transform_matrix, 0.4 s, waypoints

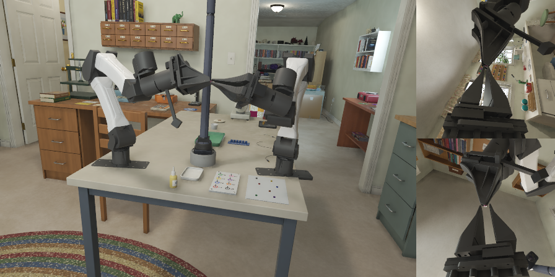R 237 9 330, 21 91 35, -82 36 -44, 16. L 245 31 329, 7 -94 33, 35 -29 -89, 6. Camera 975 28 391, -96 -1 -29, -3 100 5
right matrix: 0.527 -0.825 0.205 0.237 0.201 0.355 0.913 0.009 -0.826 -0.440 0.353 0.330; gripper: 0.016
left matrix: -0.935 0.348 0.067 0.245 -0.176 -0.292 -0.940 0.031 -0.307 -0.891 0.335 0.329; gripper: 0.006

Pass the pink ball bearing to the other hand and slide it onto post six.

right matrix: 0.530 -0.823 0.204 0.238 0.202 0.356 0.912 0.010 -0.824 -0.442 0.355 0.331; gripper: 0.009
left matrix: -0.934 0.351 0.065 0.245 -0.176 -0.294 -0.939 0.031 -0.310 -0.889 0.336 0.330; gripper: 0.004
